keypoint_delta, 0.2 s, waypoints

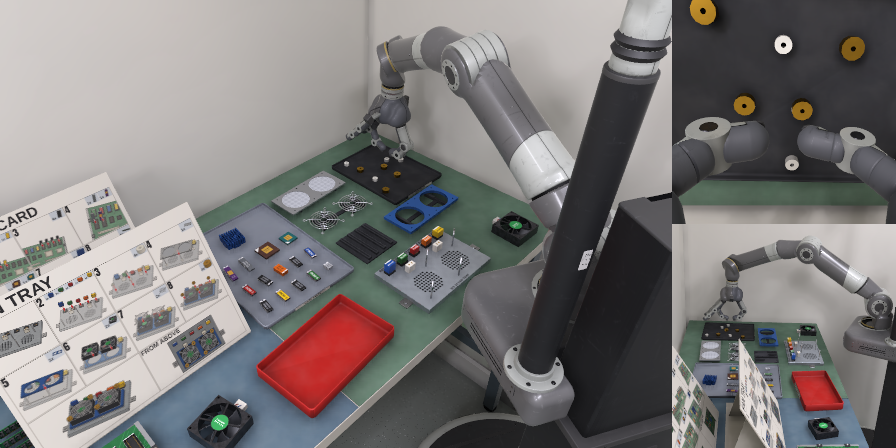R 124 809 1321, -4 100 0, -68 -3 73, 18, tips 0 -22 158, 30 123 159, 0 19 160, -30 122 159. Base. Camera 885, -2 63 78, 100 3 0

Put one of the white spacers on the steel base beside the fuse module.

R500508523506500498499500505t500500500i500503498m500500500r500503497 B500500500
